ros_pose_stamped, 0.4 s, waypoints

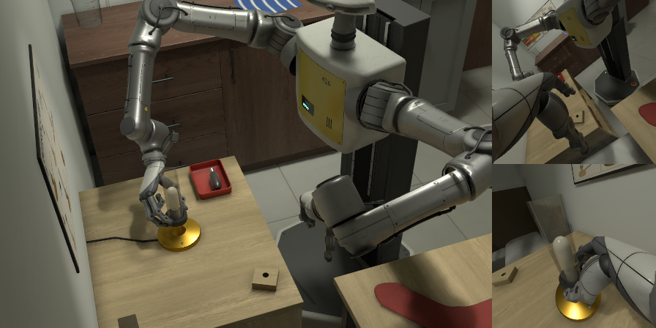R 611 35 83, -28 65 -70, 92 40 1, 51, tips 13 16 134, 26 81 135, 6 85 135, -11 43 66. L 429 439 263, 0 0 -100, 28 96 0, 104, tips 9 10 133, 25 -108 136, 7 -112 135, -11 -44 71. Base. Camera 984 1162 1228, -36 -68 -64, -86 50 -5
right_pose: {position: {x: 0.6108, y: 0.0346, z: 0.0826}, orientation: {x: -0.503, y: -0.773, z: -0.213, w: 0.322}}
right_gripper: {position: 0.0507}
right_thumb: {thumb_x: 0.0130, thumb_y: 0.0163, thumb_z: 0.1339}
right_index: {index_x: 0.0258, index_y: 0.0814, index_z: 0.1348}
right_middle: {middle_x: 0.0061, middle_y: 0.0851, middle_z: 0.1349}
right_ring: {ring_x: -0.0106, ring_y: 0.0433, ring_z: 0.0661}
left_pose: {position: {x: 0.4293, y: 0.4393, z: 0.2632}, orientation: {x: 0.142, y: 0.990, z: -0.002, w: 0.000}}
left_gripper: {position: 0.1037}
left_thumb: {thumb_x: 0.0087, thumb_y: 0.0104, thumb_z: 0.1329}
left_index: {index_x: 0.0253, index_y: -0.1075, index_z: 0.1363}
left_middle: {middle_x: 0.0072, middle_y: -0.1122, middle_z: 0.1354}
left_ring: {ring_x: -0.0106, ring_y: -0.0439, ring_z: 0.0712}
base: {forward: 0.0000, left: 0.0000, turn_left: 0.000}

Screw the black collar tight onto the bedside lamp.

right_pose: {position: {x: 0.6083, y: 0.0334, z: 0.0802}, orientation: {x: -0.685, y: -0.622, z: -0.279, w: 0.258}}
right_gripper: {position: 0.0369}
right_thumb: {thumb_x: 0.0132, thumb_y: 0.0286, thumb_z: 0.1328}
right_index: {index_x: 0.0250, index_y: 0.0789, index_z: 0.1349}
right_middle: {middle_x: 0.0063, middle_y: 0.0796, middle_z: 0.1341}
right_ring: {ring_x: -0.0106, ring_y: 0.0446, ring_z: 0.0614}
left_pose: {position: {x: 0.4300, y: 0.4389, z: 0.2630}, orientation: {x: 0.142, y: 0.990, z: -0.001, w: 0.000}}
left_thumb: {thumb_x: 0.0091, thumb_y: 0.0096, thumb_z: 0.1330}
left_index: {index_x: 0.0256, index_y: -0.1119, index_z: 0.1348}
left_middle: {middle_x: 0.0071, middle_y: -0.1120, middle_z: 0.1354}
left_ring: {ring_x: -0.0106, ring_y: -0.0440, ring_z: 0.0709}
base: {forward: 0.0001, left: 0.0001, turn_left: 0.001}
